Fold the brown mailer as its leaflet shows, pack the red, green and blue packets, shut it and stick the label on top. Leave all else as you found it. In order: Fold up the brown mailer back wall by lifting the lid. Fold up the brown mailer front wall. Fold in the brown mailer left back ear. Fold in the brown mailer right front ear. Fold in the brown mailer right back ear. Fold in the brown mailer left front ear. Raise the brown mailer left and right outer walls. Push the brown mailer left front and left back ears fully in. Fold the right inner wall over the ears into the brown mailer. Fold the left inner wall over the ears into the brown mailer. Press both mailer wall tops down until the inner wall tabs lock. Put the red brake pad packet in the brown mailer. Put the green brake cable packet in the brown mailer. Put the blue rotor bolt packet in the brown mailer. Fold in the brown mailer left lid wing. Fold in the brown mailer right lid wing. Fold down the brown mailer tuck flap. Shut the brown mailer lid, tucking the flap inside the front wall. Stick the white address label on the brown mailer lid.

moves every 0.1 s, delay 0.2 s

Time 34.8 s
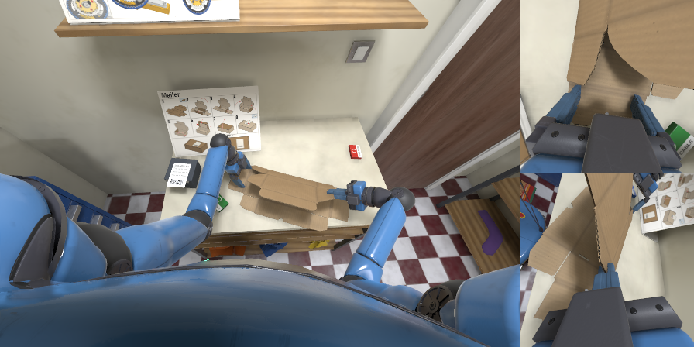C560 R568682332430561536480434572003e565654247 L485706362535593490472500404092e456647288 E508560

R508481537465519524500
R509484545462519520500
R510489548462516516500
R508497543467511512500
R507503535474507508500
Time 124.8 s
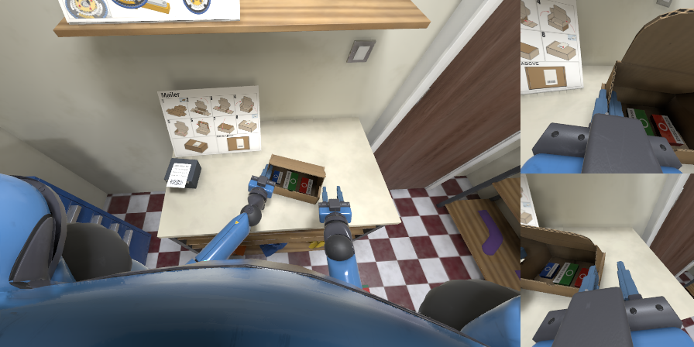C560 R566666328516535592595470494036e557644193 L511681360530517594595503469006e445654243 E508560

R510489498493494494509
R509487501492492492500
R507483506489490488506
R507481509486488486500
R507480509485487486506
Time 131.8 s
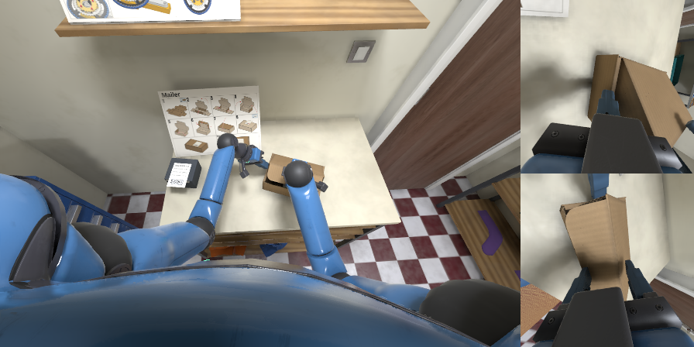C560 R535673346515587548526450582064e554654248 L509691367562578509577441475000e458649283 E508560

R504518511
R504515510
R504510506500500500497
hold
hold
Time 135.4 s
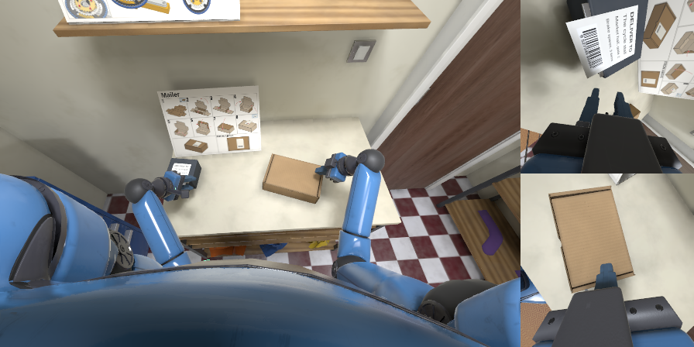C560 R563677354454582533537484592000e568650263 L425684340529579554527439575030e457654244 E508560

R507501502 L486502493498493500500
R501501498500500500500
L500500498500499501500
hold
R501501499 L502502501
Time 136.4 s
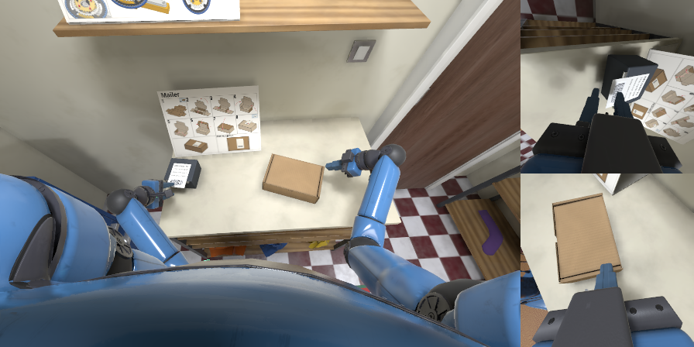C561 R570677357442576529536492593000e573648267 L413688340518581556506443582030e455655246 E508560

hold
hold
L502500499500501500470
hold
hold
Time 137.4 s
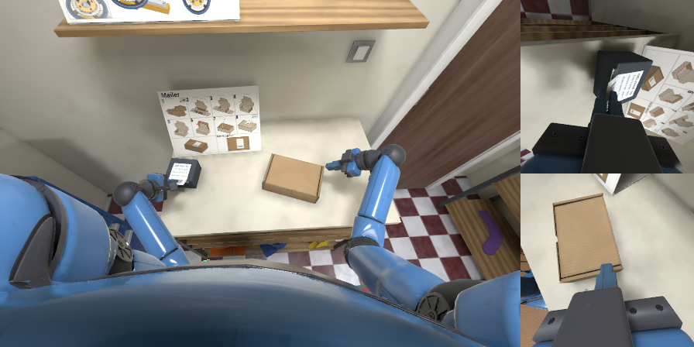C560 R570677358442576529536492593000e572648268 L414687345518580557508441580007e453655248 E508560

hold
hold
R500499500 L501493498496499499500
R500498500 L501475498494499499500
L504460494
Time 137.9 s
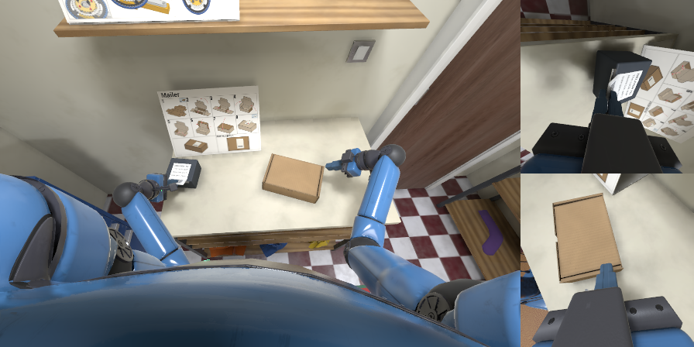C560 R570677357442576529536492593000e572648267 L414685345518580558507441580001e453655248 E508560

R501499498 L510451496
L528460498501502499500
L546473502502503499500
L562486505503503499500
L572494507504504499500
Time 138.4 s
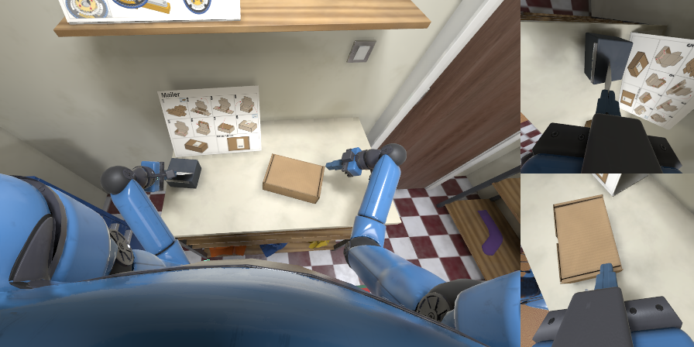C560 R570676357442576529536492593000e573648268 L426665344520581555508443582000e452655250 E508560

L576497506505504499500
L576498505505504499500
L576499504505504498500
L576500505505504498500
L576501506504504499500
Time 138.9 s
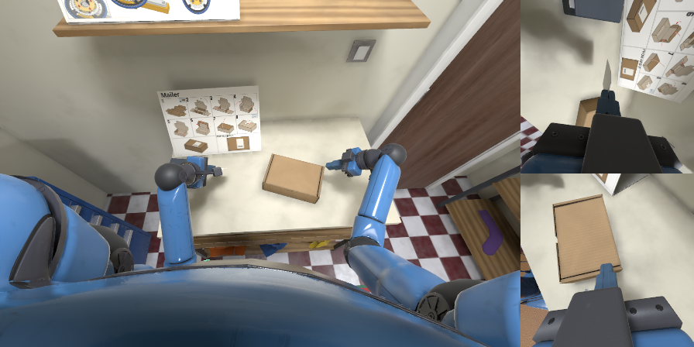C560 R570676357442576529536492593000e573648268 L465662348525576560512437576000e451654240 E508560

R501502499 L577502506504504499500
L577502506505504498500
R501502499 L576502505505504498500
R501502498 L576503504505504499500
R501502498 L576504505505505499500
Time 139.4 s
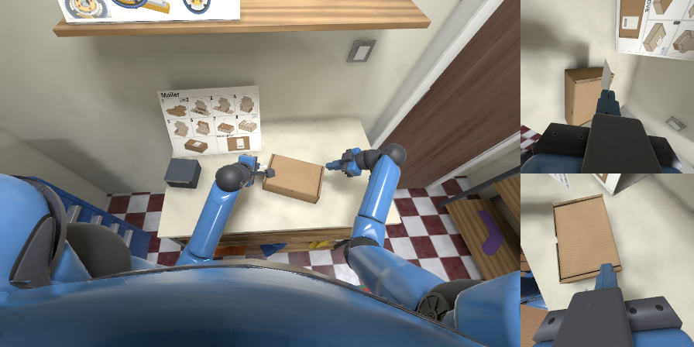C561 R570677357442576529536492593000e573648267 L506663351530571564515430570000e451655251 E508560

R501502499 L576504505504505498500
L571504505504504498500
L544503503
L516501500
hold
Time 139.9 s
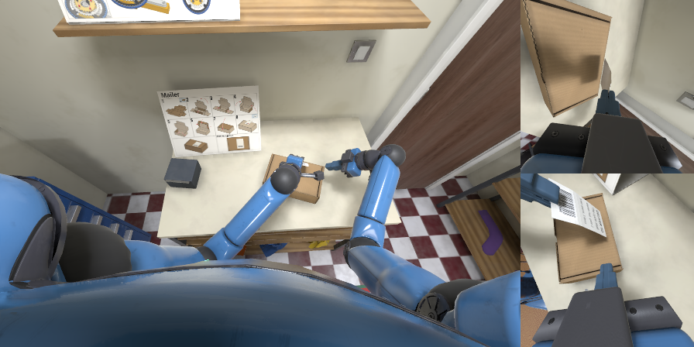C561 R570677357442576529536492593000e572648267 L541665354535566567518425564000e465653263 E508560

hold
hold
hold
hold
L502502499
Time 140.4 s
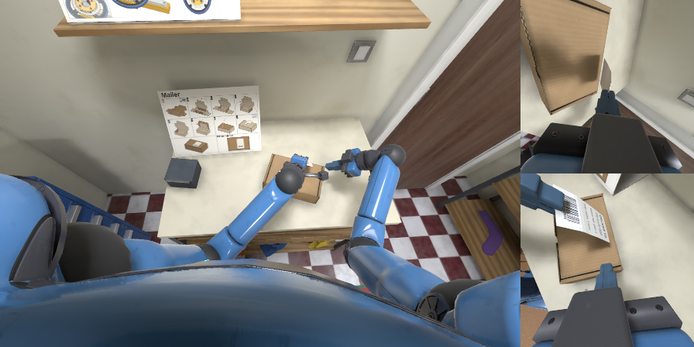C560 R570677357442576529536492593000e573648267 L542664354536565567518425564000e466653264 E508560

R501501499
L501501499
hold
hold
L501510496502500501500
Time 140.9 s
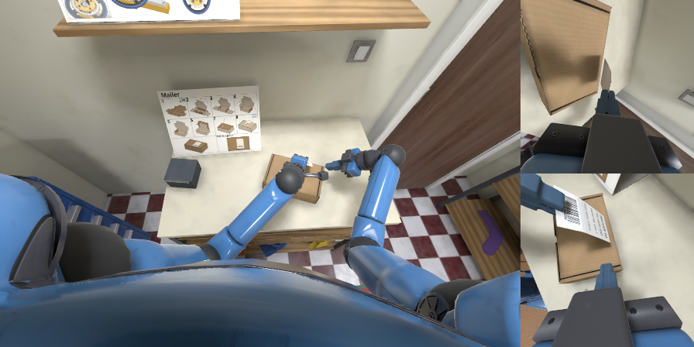C560 R570677357442576529536492593000e573648267 L542665354536565567518425564000e466653264 E508560

L501520493503500501500
L499524489
L497524487501500500500
L497524485
L497524486
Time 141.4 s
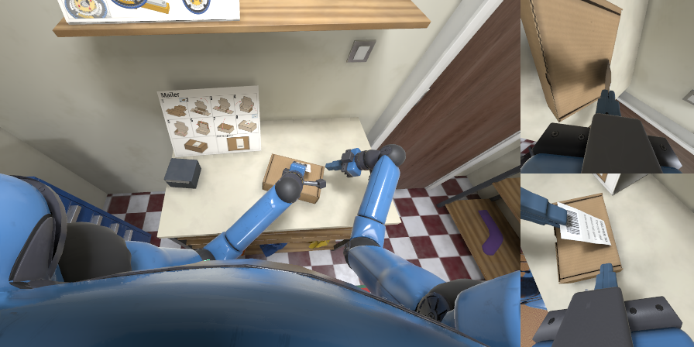C560 R570677357442576529536492593000e573648267 L541674350535564568519424562000e461654259 E508560

L498522488
L499519491
L500515494
R497501501 L500511496
R477506508 L500506497
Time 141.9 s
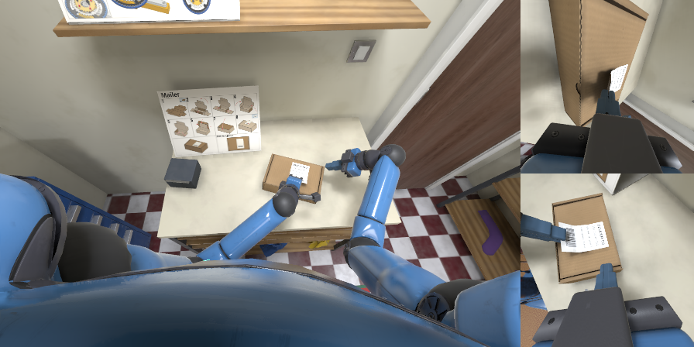C560 R570677357442576529536492593000e573648267 L540685345535564569519423561000e457654255 E508560

R456512515
R449515517
R454516516500499500500
R467519511
R482521505
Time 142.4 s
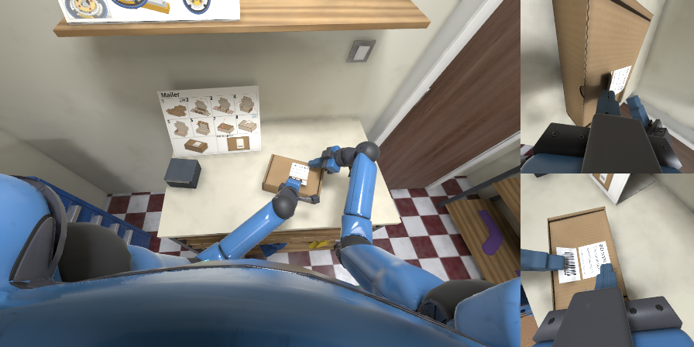C560 R549683365442576528535492593000e566648270 L540686345535563569519423561000e457655255 E508560

R493514501
hold
hold
hold
L503501498499501501513
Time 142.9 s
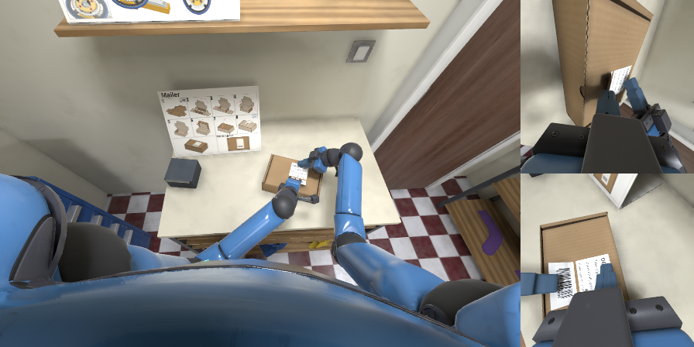C560 R544688367442576529535491593000e565648270 L539686345535563569518423561000e457655255 E508560

L502500495498502500500
L498497484497507496500
L496492477496512493500
L504485500494517502500
L516480534494521513488
R501506501 L522494548495522516500
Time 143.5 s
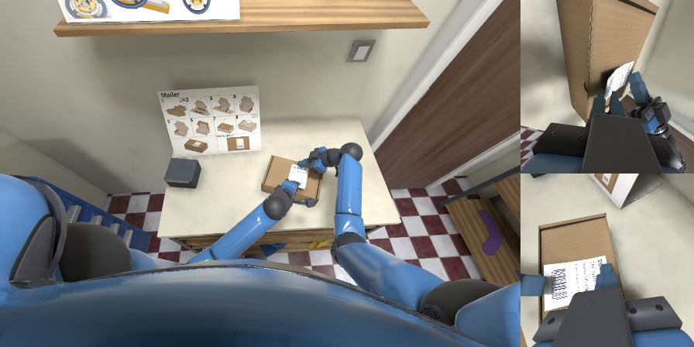C560 R544687367442576529535492593000e565648271 L539682342546566559526426562013e454655254 E508560

L519513545495519515500
L512525530497512510500
L505527513499505504500
L500518500
hold
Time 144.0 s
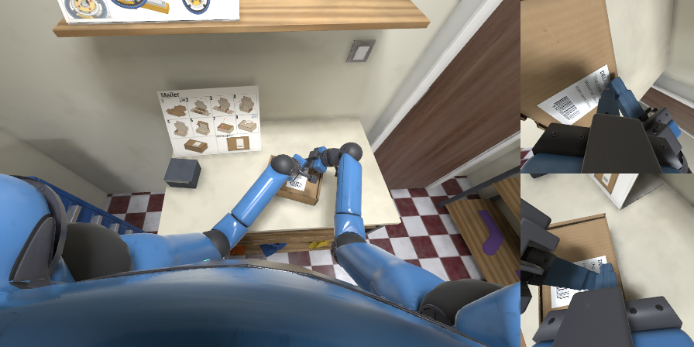C560 R544687367441576529535492593000e565648270 L546688360545579541558439554000e470650274 E508560

L500505497
hold
R501501500500500500500 L501501500500500500500
hold
hold
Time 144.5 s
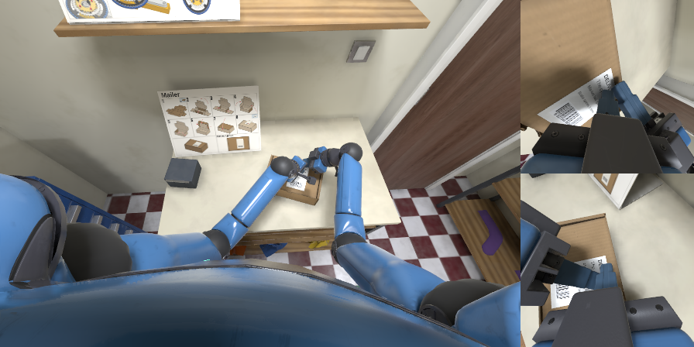C560 R544687367442576529535491593000e565648270 L546688360546578542557438553000e470650273 E508560

L501502499
hold
L501502498
L498503491
L495505481500499501500
L493506473
L492506470499500501500
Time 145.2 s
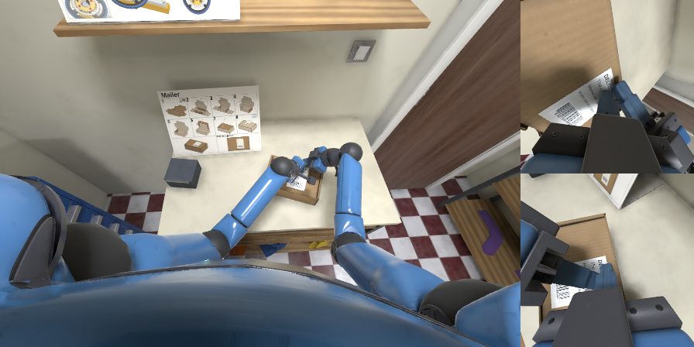C561 R544687367442576529535492593000e565648270 L545688358546578543557437553000e468651270 E508560

L492506470
L492506471
L495506480
hold
hold
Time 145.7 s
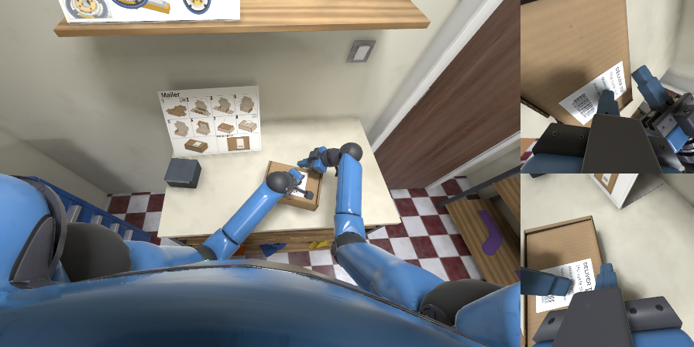C560 R544688367442576529535492593000e565648270 L541689344545578543557437553000e461654261 E508560

R513484491500500500510 L492488498498500501510
R526468482500500500529 L481471499499500501528
R533467473 L470467503
R537472467500500501540 L459474506500500500540
R539475465500500501540 L453477508500500500527
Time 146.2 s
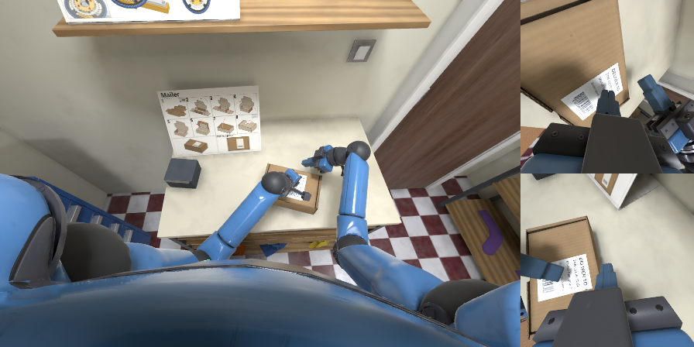C561 R551679362442576529535491593000e567649266 L535681344545579542557438554014e458654259 E508560

R539477465500500500540 L451479509500500501534
R539477465502501500540 L451480510
R536479467503502500530 L455482509
R523488478 L472489504
R508497492 L492496500
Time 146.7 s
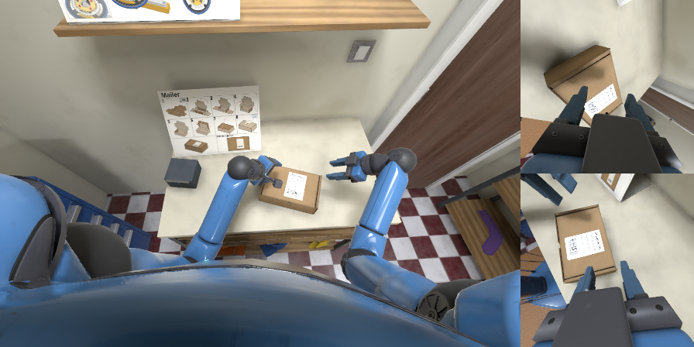C561 R572665343442575532537489592062e571651258 L508669349545579542558439554070e454655256 E508560

R502501498500500500500
hold
R498503501500500500480 L504502499500500500479
R483511507500499500500 L521508496
R467520512499498500460 L540515493500499500460
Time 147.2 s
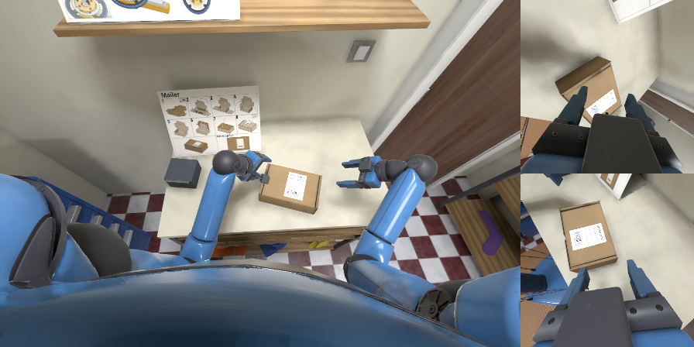C561 R575663340443575533538488592070e571651257 L504667350544579542558439554070e453655256 E508560

R460524515498498500500 L548518492500498500460
R458525517498498500460 L549518492500499500460
R459525517499498500462 L549518492500499499460
R460525516499498500466 L546518493500499499460
R466524512 L537520494500500500470
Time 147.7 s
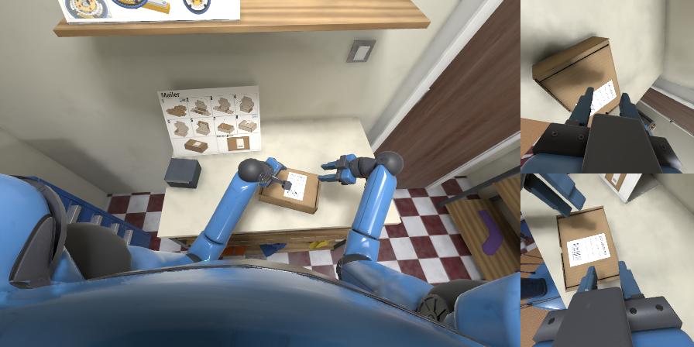C560 R556674349442576529534491593026e565652258 L526675347544579543557439555035e458654260 E508560

R474524509 L527522496501500500500
R482525505500500501500 L515523499
R489523502 L505523499
R496514500500500500500 L499516491
L496507482
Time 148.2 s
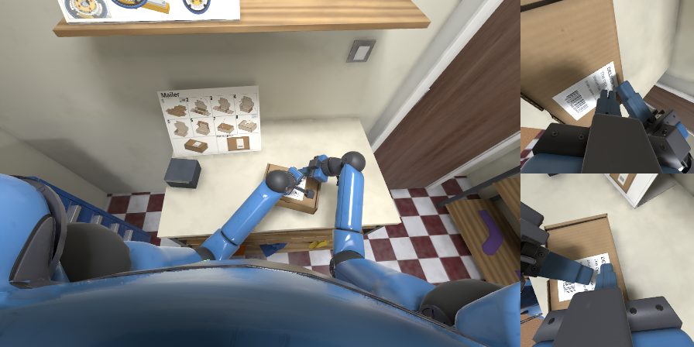C560 R540687354441576527533492594000e562652259 L540687345544579543556438555000e462654262 E508560

R500507498 L495503478499500500500
L495503477
L495503478
L495503480
L497503486
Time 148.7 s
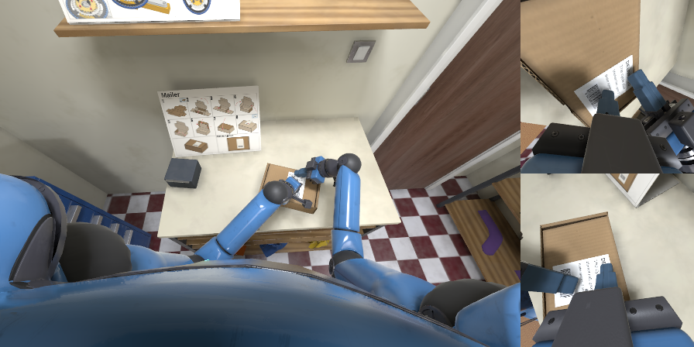C560 R540688355441576528533491594000e562652260 L538689336544579543556438555000e455655255 E508560

hold
hold
hold
R512490491499500500510 L492485500499500500510
R525474482499500500529 L481469501500500500528
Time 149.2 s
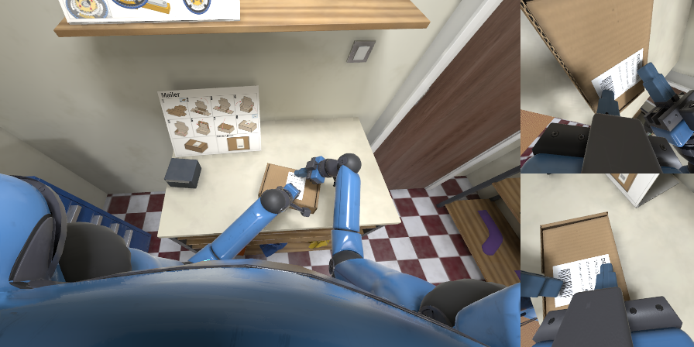C560 R540688355441576528533491594000e562652260 L537689332544578544556438555000e453655253 E508560

R533467475 L469467504
R538471468500500500540 L459474505500500501540
R540474465500500500540 L453478506500500500530
R540475466500500500540 L452480507500500500537
R541476466504503500538 L451480508
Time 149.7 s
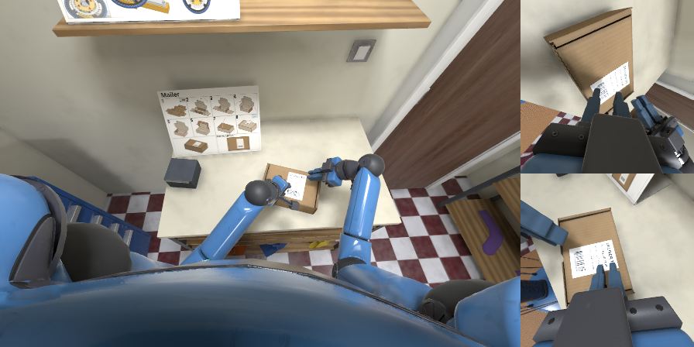C560 R555674343441576527533492594025e565653253 L521675334544579543556438555040e448655247 E508560

R539478468508506500500 L455482507
R524487479506504499500 L472489504
R509496491
R502501498500500500500
hold
